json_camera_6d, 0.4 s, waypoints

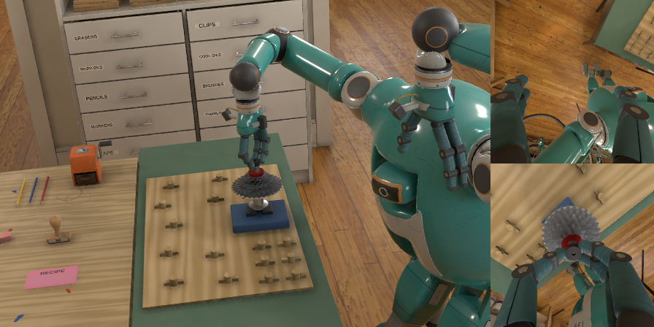R 24 -9 1918, 11 86 51, 53 -48 70, 18, tips 0 -18 145, 12 18 147, -12 16 147. L 314 -2 1277, 7 88 47, -42 -40 81, 126, tips 0 75 145, 12 -74 147, -12 -74 147. Base. Camera 1092, -7 -88 -47
{"right": {"position": [0.024, -0.009, 1.918], "rotation": [-0.843, -0.191, 0.503, 0.527, -0.481, 0.701], "gripper": 0.018, "thumb": [0.000, -0.018, 0.145], "index": [0.012, 0.018, 0.147], "middle": [-0.012, 0.016, 0.147]}, "left": {"position": [0.314, -0.002, 1.277], "rotation": [-0.903, 0.257, -0.343, -0.423, -0.399, 0.814], "gripper": 0.126, "thumb": [0.000, 0.075, 0.145], "index": [0.012, -0.074, 0.147], "middle": [-0.012, -0.074, 0.147]}, "base": [0.000, 0.000, 0.000]}

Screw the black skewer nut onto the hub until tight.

{"right": {"position": [0.024, -0.009, 1.919], "rotation": [-0.574, -0.343, 0.744, 0.810, -0.372, 0.454], "gripper": 0.000, "thumb": [0.000, 0.001, 0.137], "index": [0.012, 0.002, 0.141], "middle": [-0.012, 0.002, 0.141]}, "left": {"position": [0.314, -0.002, 1.277], "rotation": [-0.903, 0.258, -0.343, -0.423, -0.398, 0.814], "gripper": 0.126, "thumb": [0.000, 0.075, 0.145], "index": [0.012, -0.074, 0.147], "middle": [-0.012, -0.074, 0.147]}, "base": [0.000, 0.000, 0.000]}
